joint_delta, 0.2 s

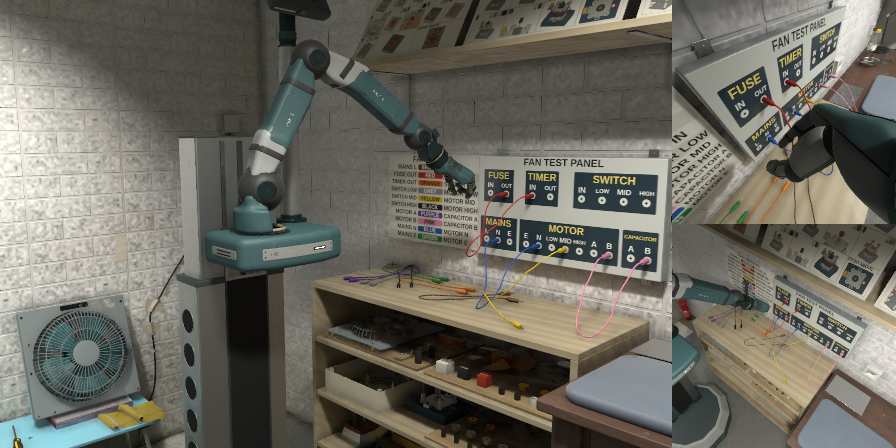R joints -73 17 111 8 69, 205 587 304, -42 56 -72, 90 37 -23, 13, tips 15 27 125, 15 66 125, 7 43 74. Torso joints 660. Base. Camera 1320 -799 457, -77 63 -14, 64 77 -1

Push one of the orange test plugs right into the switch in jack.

R489504506496414501t500500500i500500500m500500500 B500500500
